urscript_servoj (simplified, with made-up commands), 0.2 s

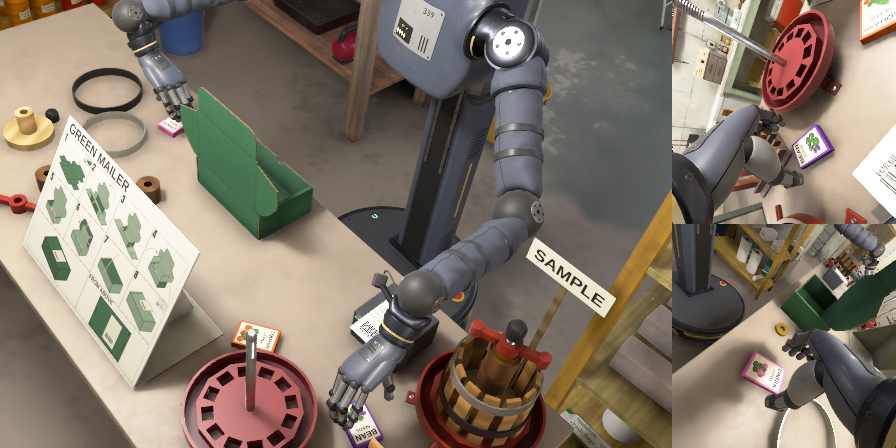R joints 53 47 -45 65 98 -96 -94, 536 -338 66, 0 0 -100, -25 97 0, 77, tips 15 1 125, 21 92 125, 4 92 126, -13 93 122, -27 93 108. L joints 42 44 -18 62 41 -59 -24, 661 535 73, 6 33 -94, -98 19 0, 80, tips 15 1 124, 21 -94 125, 4 -94 125, -13 -94 122, -28 -96 107. Torso joints 688. Base. Camera 1146 917 1140, -47 -50 -73, -79 61 10
right: servoj([0.9183, 0.8177, -0.7843, 1.1259, 1.7102, -1.6838, -1.6455])
right: rq_move(51)
right: set_thumb([0.015, 0.001, 0.125])
right: set_index([0.021, 0.092, 0.125])
right: set_middle([0.004, 0.092, 0.126])
right: set_ring([-0.013, 0.093, 0.122])
right: set_little([-0.027, 0.093, 0.108])
left: servoj([0.7334, 0.7717, -0.3172, 1.0875, 0.7163, -1.0299, -0.4259])
left: rq_move(42)
left: set_thumb([0.015, 0.001, 0.124])
left: set_index([0.021, -0.094, 0.125])
left: set_middle([0.004, -0.094, 0.125])
left: set_ring([-0.013, -0.094, 0.122])
left: set_little([-0.028, -0.096, 0.107])
set_torso([0.688])
set_base([0.000, 0.000, 0.0000])

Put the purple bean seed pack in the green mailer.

right: servoj([0.8919, 0.8198, -0.7827, 1.1370, 1.7069, -1.6637, -1.6514])
right: rq_move(45)
right: set_thumb([0.014, 0.000, 0.125])
right: set_index([0.021, 0.093, 0.125])
right: set_middle([0.004, 0.094, 0.126])
right: set_ring([-0.013, 0.095, 0.122])
right: set_little([-0.028, 0.096, 0.107])
left: servoj([0.7248, 0.7644, -0.3178, 1.0685, 0.7160, -1.0066, -0.4344])
left: rq_move(35)
left: set_index([0.021, -0.096, 0.125])
left: set_middle([0.004, -0.096, 0.125])
left: set_ring([-0.013, -0.096, 0.122])
left: set_little([-0.028, -0.097, 0.106])
set_base([0.000, 0.000, -0.0002])
